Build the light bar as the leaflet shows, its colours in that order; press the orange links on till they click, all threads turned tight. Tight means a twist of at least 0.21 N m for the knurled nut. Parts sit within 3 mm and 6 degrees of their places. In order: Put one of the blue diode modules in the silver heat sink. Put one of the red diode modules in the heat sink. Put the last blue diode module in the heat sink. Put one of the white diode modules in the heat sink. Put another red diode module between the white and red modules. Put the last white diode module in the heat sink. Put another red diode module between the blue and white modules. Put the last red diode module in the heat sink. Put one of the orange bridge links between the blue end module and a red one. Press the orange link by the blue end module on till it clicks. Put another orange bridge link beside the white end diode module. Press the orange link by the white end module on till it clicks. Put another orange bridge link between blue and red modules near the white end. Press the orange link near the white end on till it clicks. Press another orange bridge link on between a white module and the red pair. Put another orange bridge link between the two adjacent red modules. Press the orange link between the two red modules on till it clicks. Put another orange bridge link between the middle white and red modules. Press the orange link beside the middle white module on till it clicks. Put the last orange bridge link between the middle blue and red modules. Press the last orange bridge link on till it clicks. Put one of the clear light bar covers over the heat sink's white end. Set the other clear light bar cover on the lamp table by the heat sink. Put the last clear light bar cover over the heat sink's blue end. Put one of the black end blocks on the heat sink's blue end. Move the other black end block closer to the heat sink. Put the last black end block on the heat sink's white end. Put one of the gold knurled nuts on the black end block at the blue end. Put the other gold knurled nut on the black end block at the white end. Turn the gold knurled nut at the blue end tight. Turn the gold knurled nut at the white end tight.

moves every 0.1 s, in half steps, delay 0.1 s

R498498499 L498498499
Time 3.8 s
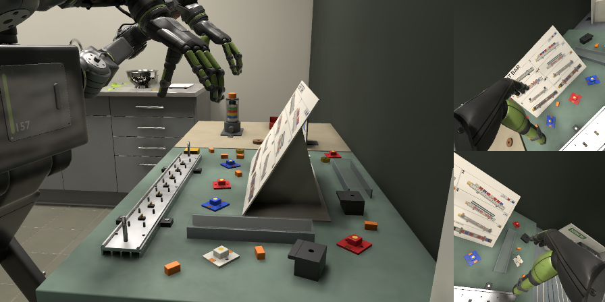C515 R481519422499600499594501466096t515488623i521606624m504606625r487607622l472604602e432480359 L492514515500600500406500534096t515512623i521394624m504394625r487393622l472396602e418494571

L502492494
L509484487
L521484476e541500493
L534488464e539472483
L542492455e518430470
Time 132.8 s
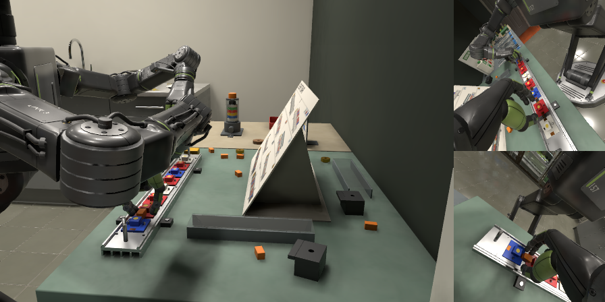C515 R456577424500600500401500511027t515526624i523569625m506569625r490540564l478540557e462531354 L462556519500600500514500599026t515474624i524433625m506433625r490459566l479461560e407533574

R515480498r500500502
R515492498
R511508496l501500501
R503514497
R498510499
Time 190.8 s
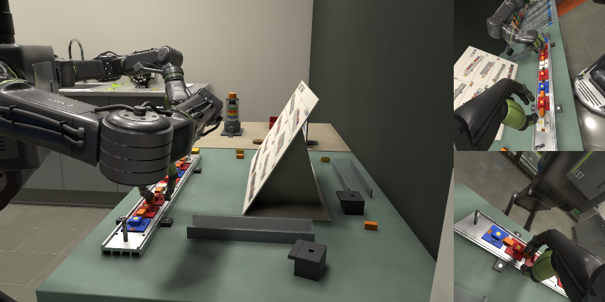C515 R460576438499600501401499511025t515526624i524566625m506566625r490540566l479539560e469530368 L461556520499600502462498592026t515473625i524433625m506432626r490460566l479461559e394516581

R521456489500516497500m500502501
R538432480500530497500m500500499e494458471
R560436470500540497500i500499499m500499499
R580454466500544500500
R588474463500548500500m500499500
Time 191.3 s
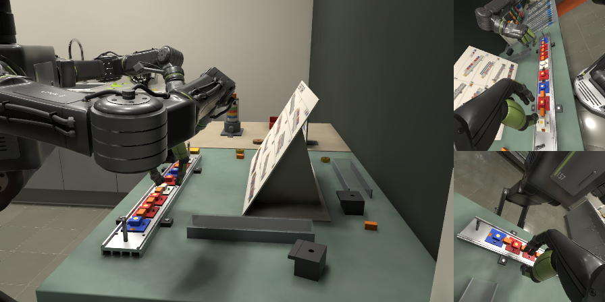C515 R470565435501600500405501531027t515526624i524568626m506568625r490540566l479539560e468523362 L462556519499600502462498592026t515473625i524433625m506432626r490460566l479461559e393516581

R591484463500552500500
R588490463498552499500
R585494463498554499500e492492485
R584498465500554497500e492488485
R584500465500554497500
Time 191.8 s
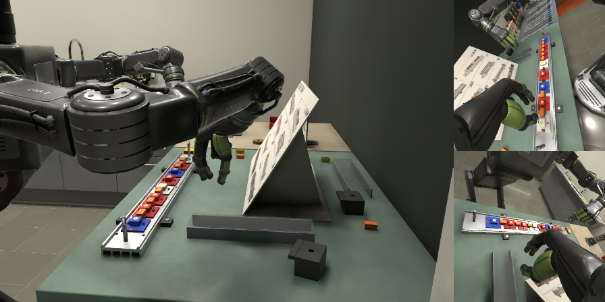C515 R495560425500600500431500572026t515526624i524567625m506567625r490540566l479539560e465521356 L462556519499600502462498592026t515473625i524433625m506432626r490460566l479461559e393516581

R586498466500554497500
R586498466498554499500
R586498466498554499500
R588498466500552497500
R591498466500550497500
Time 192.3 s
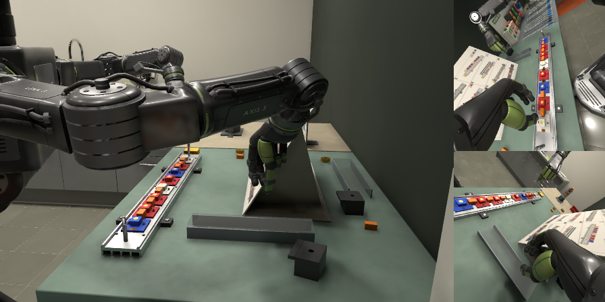C515 R519560415500600499477501597026t515526624i524567625m506567625r490540566l479539560e465520356 L462556519499600502462498592026t515473625i524433625m506432626r490460566l479461559e393517581

R590498464498548499500e518488534
R588500466498544499500e523486547
R583504469498536499500e527488563
R558514479498526499500
R529514491497514497500
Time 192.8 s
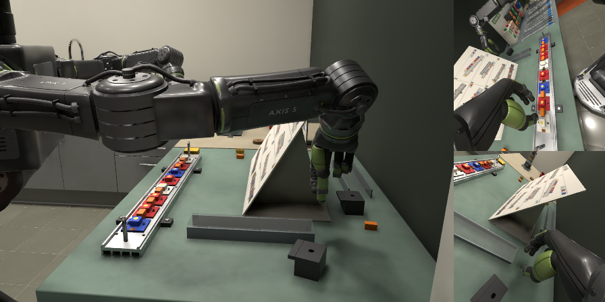C515 R545561405499600499520501598026t515526624i524567625m506567625r490540566l479539560e471517367 L462557519499600502462498592026t515473625i524433625m506432626r490460566l479461559e393516581

R508510497
hold
R497498500501500498500
hold
hold
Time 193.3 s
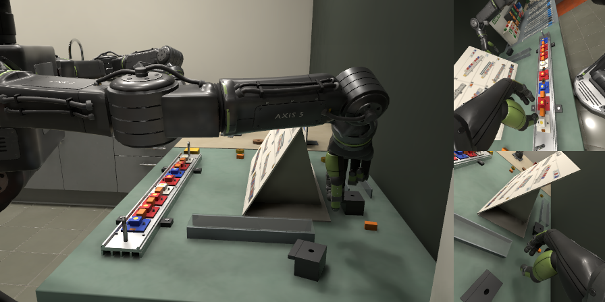C515 R549563404500600499527501596026t515526624i524567625m506567625r490540566l479539560e472518371 L462556519499600502462498592026t515473625i524433625m506432626r490460566l479461559e393516581

B507502500
B520506500
B532511501
B541513501
B544514501
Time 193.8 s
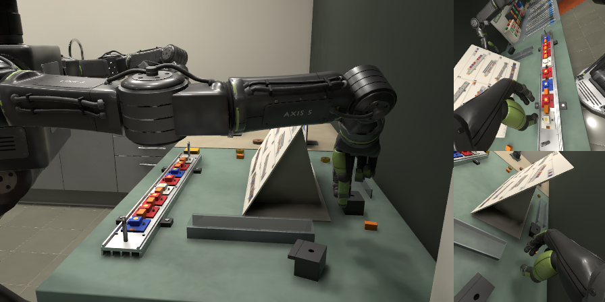C515 R552563406501600499527500596026t515526624i524567625m506567625r490540566l479539560e479518375 L465556521500600502462498592026t515473625i524433625m506432626r490460566l479461559e400516585

B543514500
B535511500
B524508500
B511504501
hold
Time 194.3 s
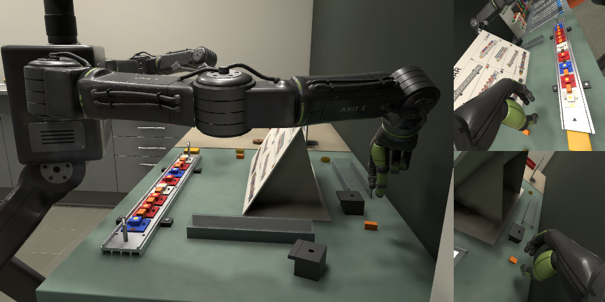C515 R576564420499600499526502596026t515526624i524567625m506567625r490540566l479539560e498518385 L488557535498600501462498592026t515473625i524433625m506432626r490460566l479461559e418516596

hold
hold
hold
hold
hold
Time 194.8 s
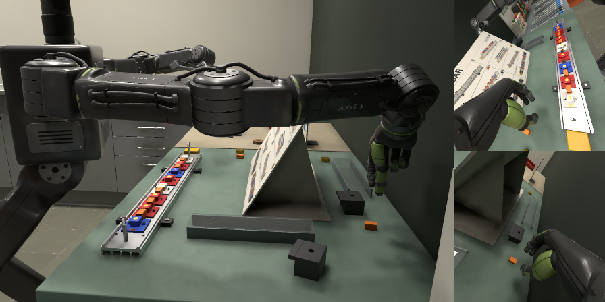C515 R575563420500600499526501596026t515526624i524567625m506567625r490540566l479539560e498518386 L487556535499600502462498592026t515473625i524433625m506432626r490460566l479461559e419516596

hold
hold
hold
R496508502
R496524505
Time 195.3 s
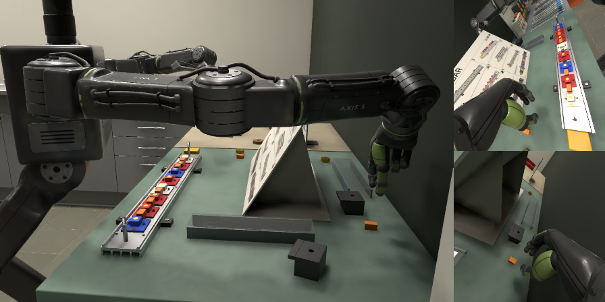C515 R575563420500600499526501596026t515526624i524567625m506567625r490540566l479539560e498518386 L487556535499600502462498592026t515473625i524433625m506432626r490460566l479461559e419516597

R497550503
R497566500503500500500
R496554499
R496532499
R497512500
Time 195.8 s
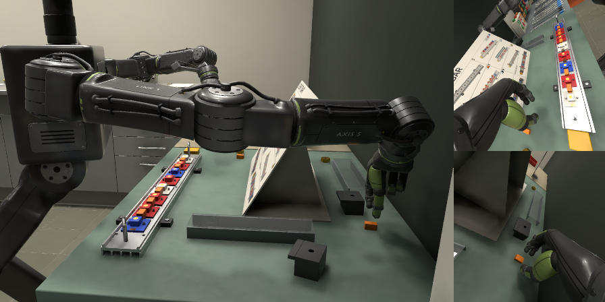C515 R575575421500600500527500596026t515526624i524567625m506567625r490540566l479539560e498524387 L487557535499600502462498592026t515473625i524433625m506432626r490460566l479461559e419516597

R497502500
hold
hold
R496500502
R495504506
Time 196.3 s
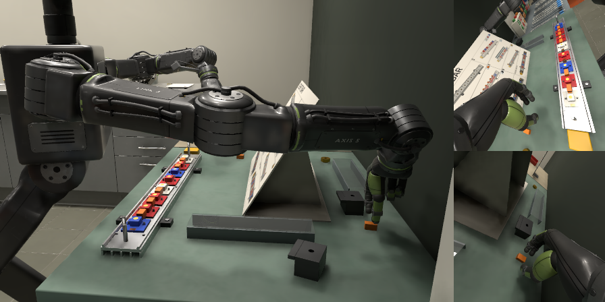C515 R575578421500600500526500596026t515526624i524567625m506567625r490540566l479539560e498525387 L487556535499600502462498592026t515473625i524433625m506432626r490460566l479461559e419516597

R495512506
R495516506500502500500
R495520506
R496520502
R497516500
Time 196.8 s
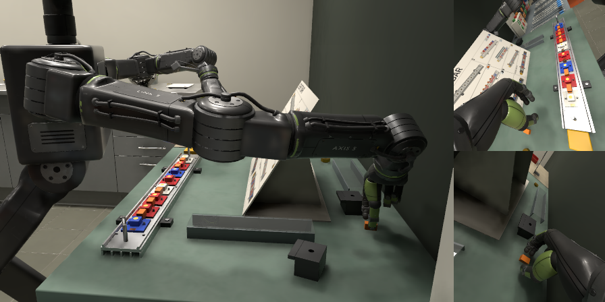C515 R574583422500600500527500596026t515526624i524567625m506567625r490540566l479539560e498528387 L487556535499600502462498592026t515473625i524433625m506432626r490460566l479461559e419516597

R498508499
R496504499
R496500499
hold
hold
R498498499t500505500i500496500m500495500
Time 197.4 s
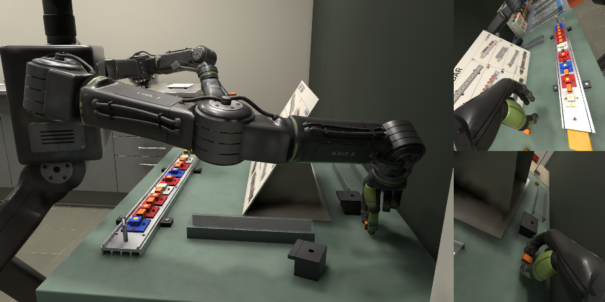C515 R574585422500600500527500596026t515526624i524567625m506567625r490540566l479539560e497529388 L487556535499600502462498592026t515473625i524433625m506432626r490460566l479461559e419516597

R497496497500502500500
R497496497t500505500i500496500m500495500
Rt500504500i500496500m500495500
Rt500504500i500496500m500495500
Rt500504500i500496500m500495500
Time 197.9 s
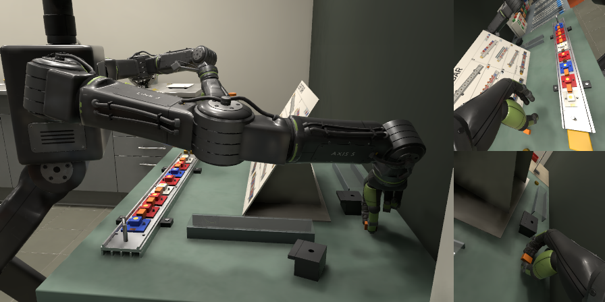C515 R574585422500600500528500596016t515531624i524563625m506562625r490540566l479539560e497529387 L487556535499600502462498592026t515473625i524433625m506432626r490460566l479461559e419516597

Rt500499500i500496500m500499500
Rt500505498i499499499m500498498l500500499
Rt501514495i499496498m499494497r500500497l501501498
Rt502522492i499493497m499491496l501500497
Ri499491497r500500497l501500497
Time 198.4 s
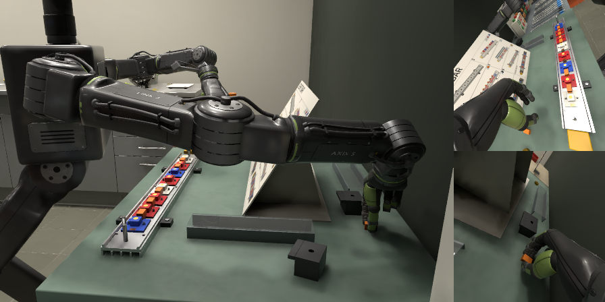C515 R574585422500600500528500596010t515534624i523560625m506558625r490540565l479539559e497529387 L487556535499600502462498592026t515473625i524433625m506432626r490460566l479461559e419516597

Rm500490495r500500497
Rr500500497l501500498
Rr500500497l500500498
Rr500500497l500500498
hold
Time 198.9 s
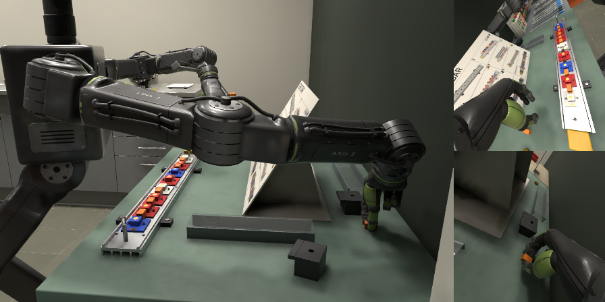C515 R574585422500600500528500596009t515535624i524559625m507558625r490540561l479539555e497529387 L487556535499600502462498592026t515473625i524433625m506432626r490460566l479461559e419516597

Rr500501497l500501498
hold
hold
R497482500r499501499l500501499
R493464499500498500500
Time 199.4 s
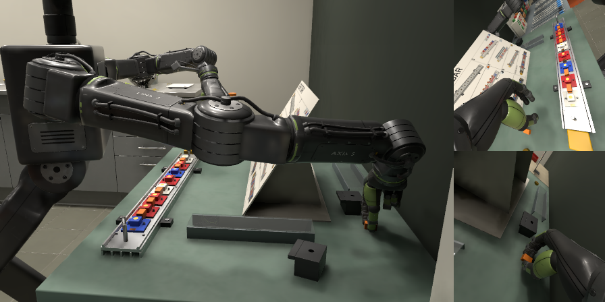C515 R574585422500600500528500596009t515535624i524559625m507558625r490541557l479540552e497529387 L487556535499600502462498592026t515473625i524433625m506432626r490460566l479461559e419516597

R471444493500488500500e488474463
R444434485500480500500r500501499l500501499e476470434
R416446480500472500500e461476418
R398464477500468500500
R391480476502466501500
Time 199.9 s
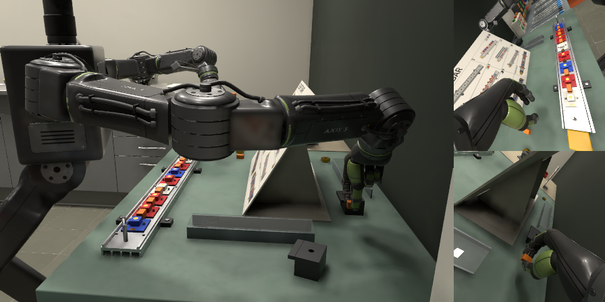C515 R563572419500600500514500599009t515535624i524559625m507558625r490542556l478542551e492523373 L487557535499600502462498592026t515473625i524433625m506432626r490460566l479461559e419516597

R389490478502462501500
R392496480500460503500
R390496483500458503500
R390498492502458501500e455494458
R391498500502456501500e462492467
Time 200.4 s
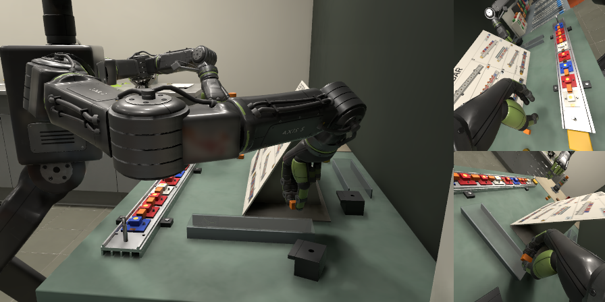C515 R530569414501600500475500597009t515535624i524559625m507558625r490542556l478542551e477523355 L487556535499600502462498592026t515473625i524433625m506432626r490460566l479461559e419516597

R392498511499456502500e469498475
R395498525499456502500e479500484
R399498539500454503500e495500496
R404498552502456501500e511502509
R411500563502456501500e524506518
